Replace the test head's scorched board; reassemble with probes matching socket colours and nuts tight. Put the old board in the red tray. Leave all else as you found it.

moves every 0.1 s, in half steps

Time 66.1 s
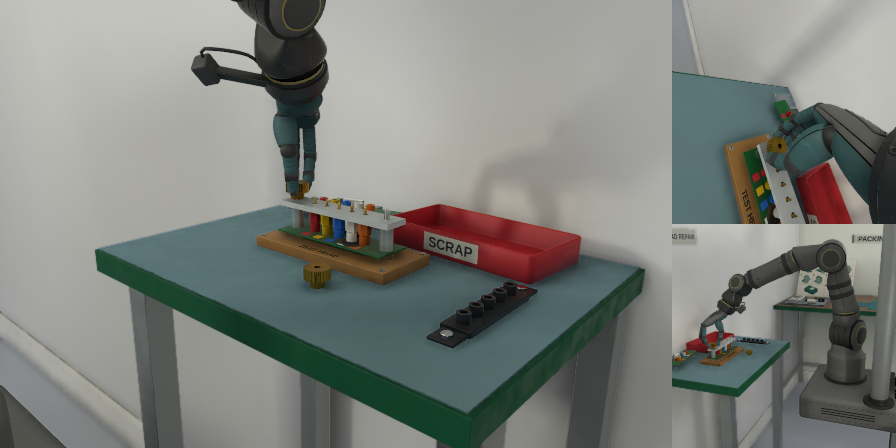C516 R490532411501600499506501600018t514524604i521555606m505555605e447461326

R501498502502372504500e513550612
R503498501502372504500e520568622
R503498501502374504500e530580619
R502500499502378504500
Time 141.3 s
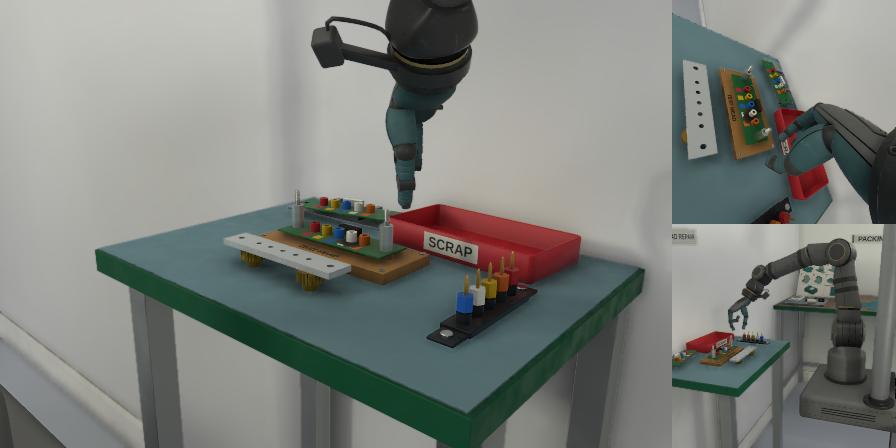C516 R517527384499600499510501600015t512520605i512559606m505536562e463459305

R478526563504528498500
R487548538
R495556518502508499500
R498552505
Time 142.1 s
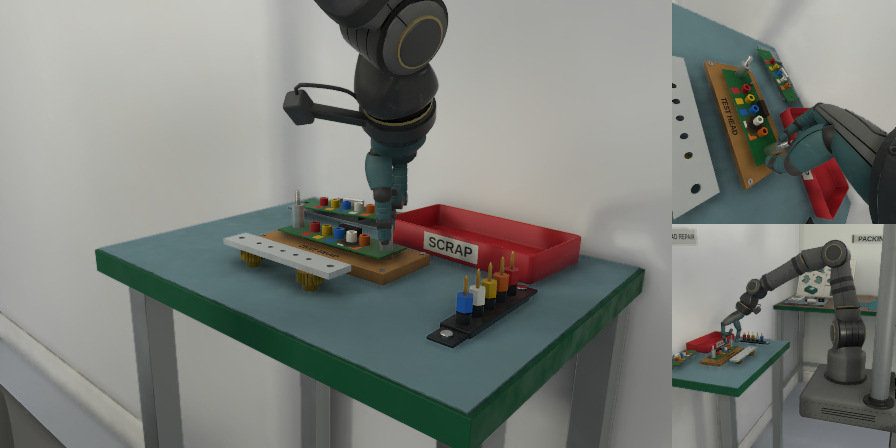C516 R514539390500600500519500598015t512520605i512559606m505536562e468461307

hold
hold
hold
hold
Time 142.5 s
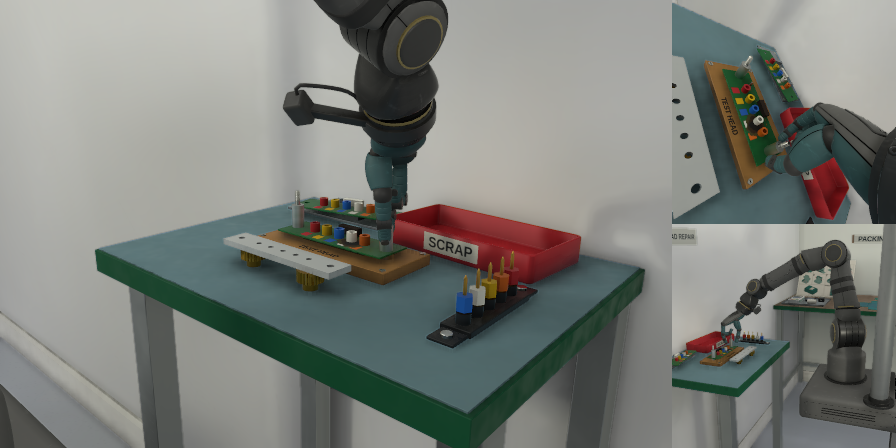C516 R514539390500600500519500598015t512520605i512559606m505536562e468461307

hold
hold
Rt500502500i500495499
Rt501505500i501492499
Rt500505500
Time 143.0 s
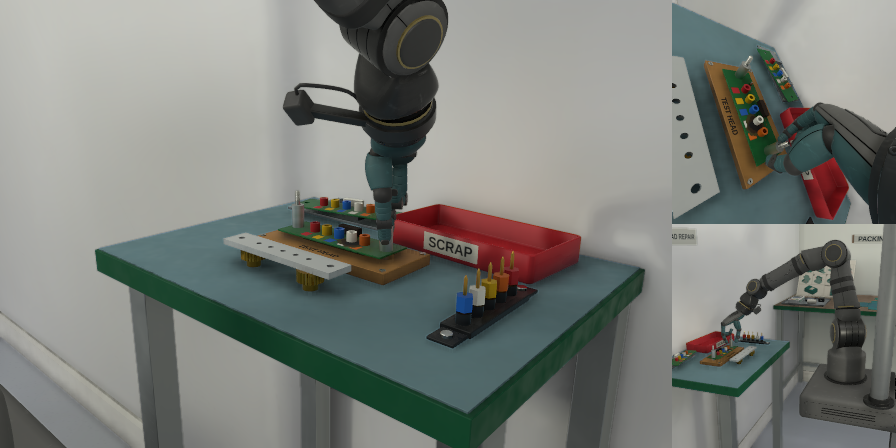C516 R514539390500600500519500598011t513522605i513555605m505536562e468461307

Rt500505500i501495500
Rt500504500i500496500
Rt500504500i500496500
Ri499500500
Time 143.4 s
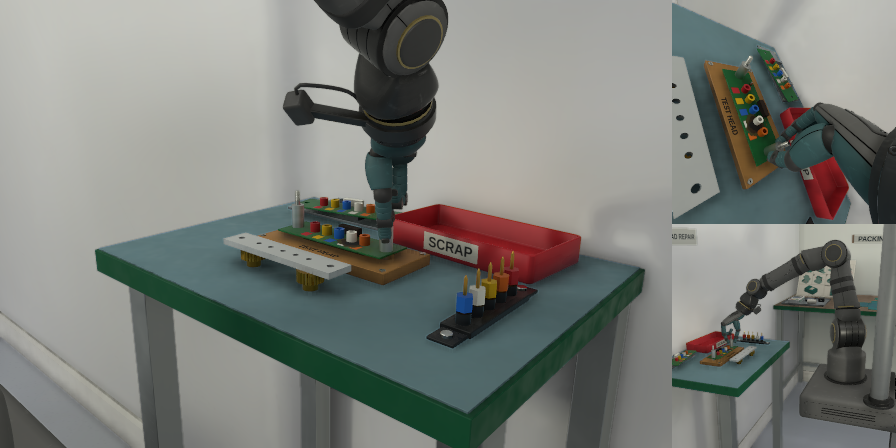C516 R514539390500600500519500598004t513527605i513550606m505537562e468461307

Rt500504499i500496499
Rt501508497i502492497m500500498
Rt501510497i502489496m500500497
hold
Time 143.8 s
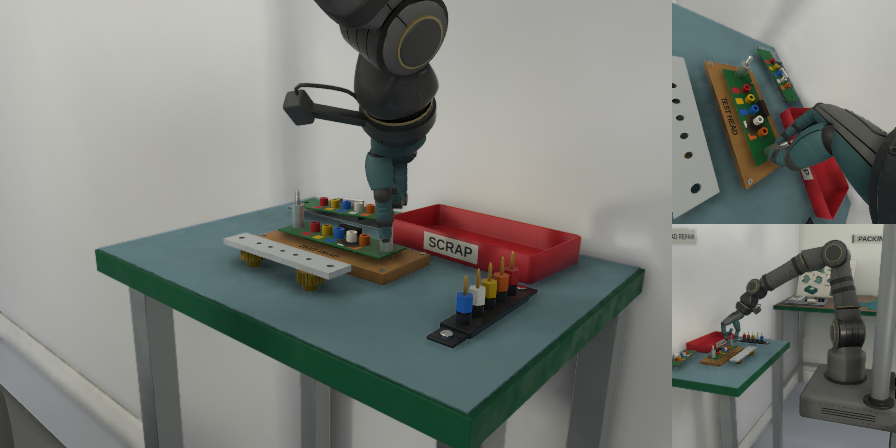C516 R514539390500600500519500598002t513528604i514549605m505537560e468461307

R500492500t501511497i501489497m500500497
R500482500
R500468500m500500497
R502460499
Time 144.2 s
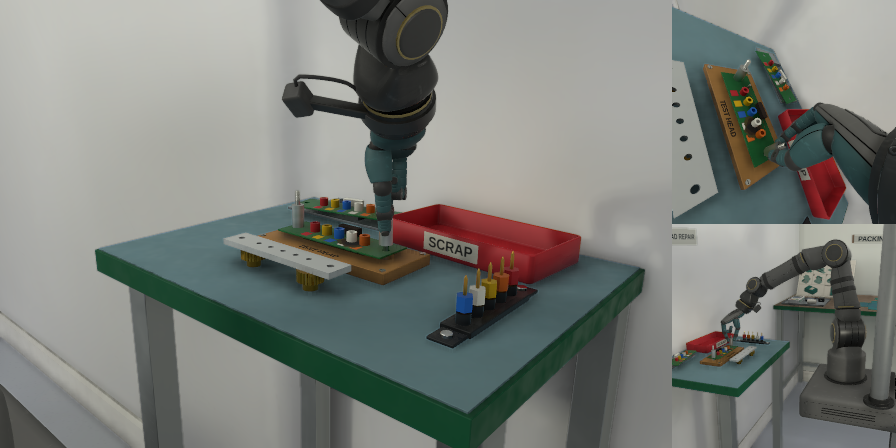C516 R514536390500600500519500598002t513528604i513549606m505537557e466460307

R503454501
R503452501t501510497i502489496m500500498
R504450498
R504448494
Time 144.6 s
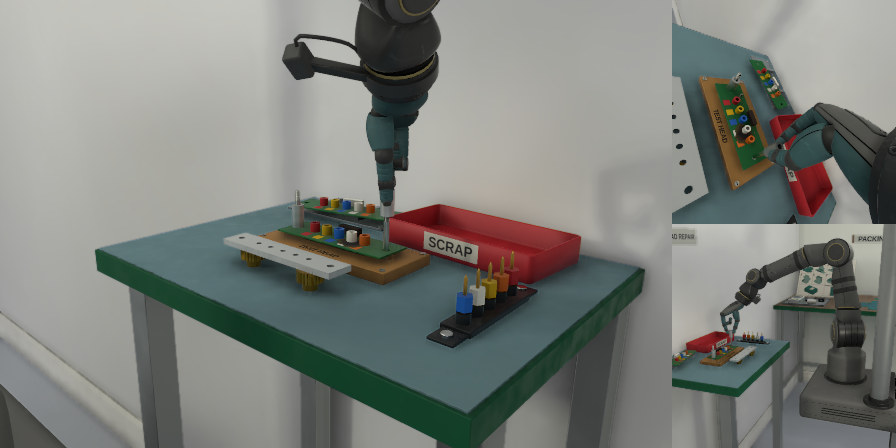C516 R514529390500600500519500598002t513528604i513549606m505537555e462459308

R513474480m500500498
R521510465
R530558452e527506478
R534590447
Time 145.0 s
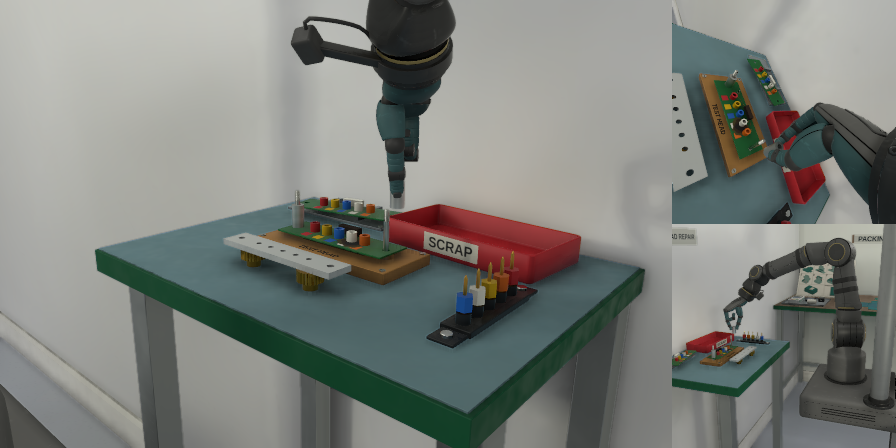C516 R516527387500600500519500598002t513528604i513548606m505537553e461459308

R528594457
R519578471
R508552485
R504530494
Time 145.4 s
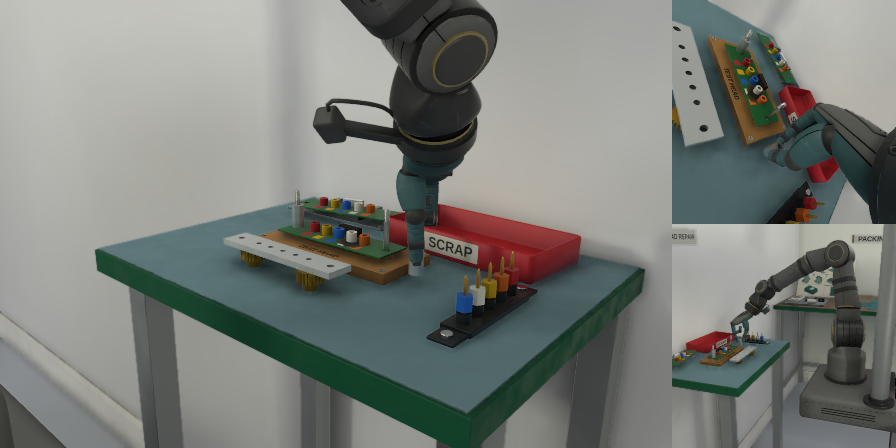C516 R521542380500600500519500598002t513528604i513548606m505537553e469461303

R502514499
hold
hold
Rt501509497i501491496m500501499
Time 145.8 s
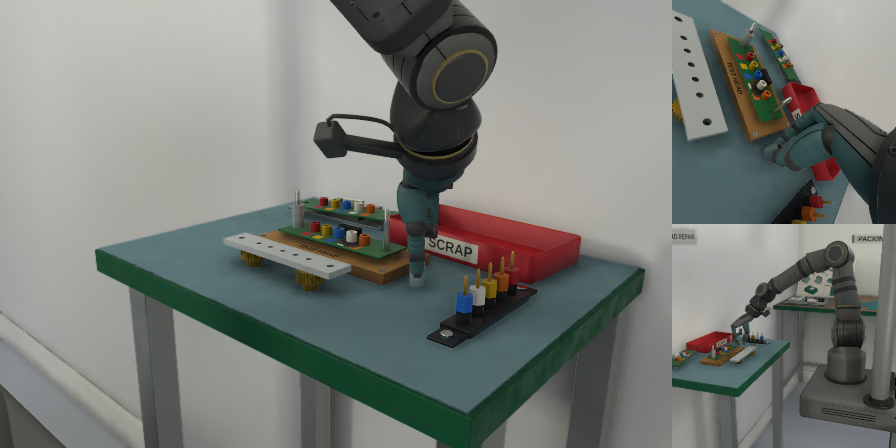C516 R521544379500600500519500598002t513528604i514548606m505537553e470462303

Rt500504499i500496499m500501500
Rt500499500i500501500m500499500
Ri500501500m500499500
R500488500t500499500i500502500
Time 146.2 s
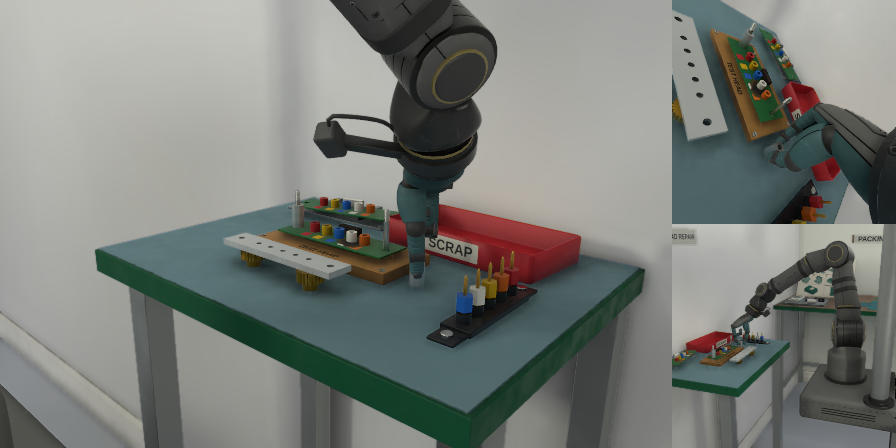C516 R521544379500600500519500598005t512526605i513550606m506537553e470462303

R501474502t500498500i500502500
R497450504t500496500i499505500m500500501
R490432512t500493500i499508500m500500504
R475426526t501496500m500500503
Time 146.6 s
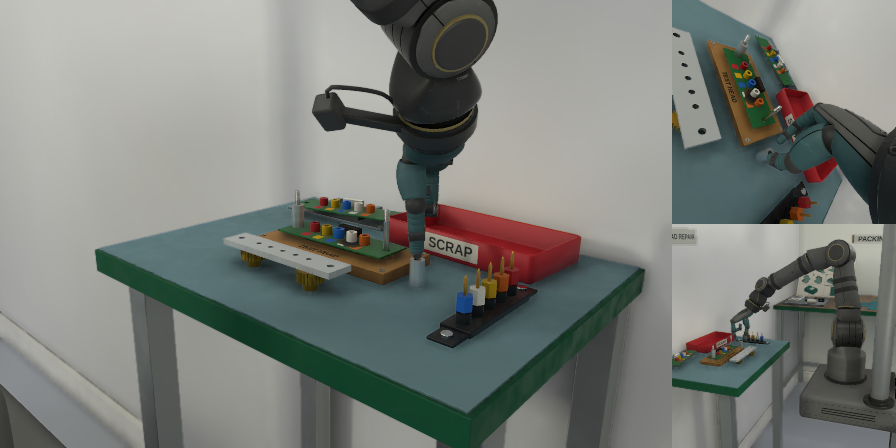C516 R520537380500600500519500598011t512522605i513555606m506537554e466460304

R458430546i500504500m500500506
R438452564m500500504
R424474580
R416498587m500500502
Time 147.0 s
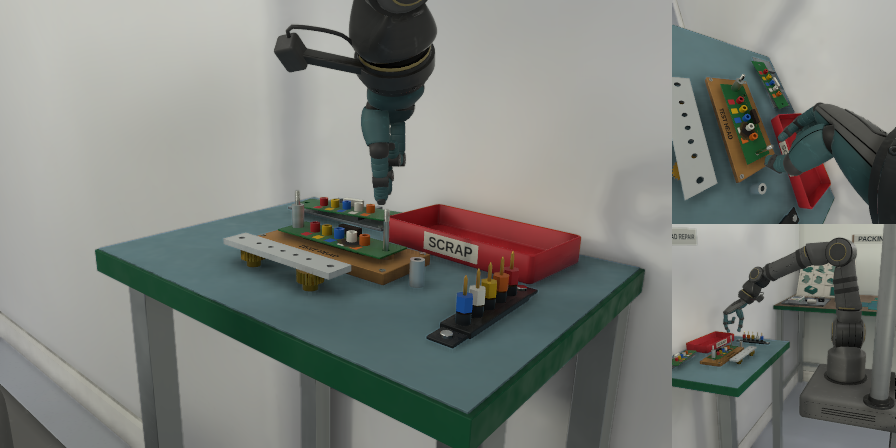C516 R511528389500600500519500598015t513520605i513559606m506536559e457458309

R415510589
R416518587m500500502
R421518584
R435520571m500500502
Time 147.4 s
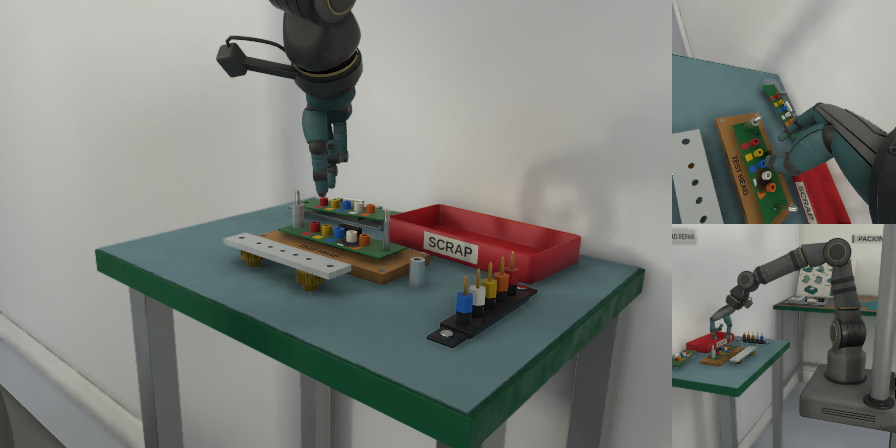C516 R499529402500600499519500598015t513520605i513559606m506536561e460459312

R451522554
R469532531
R485538514
R496538504
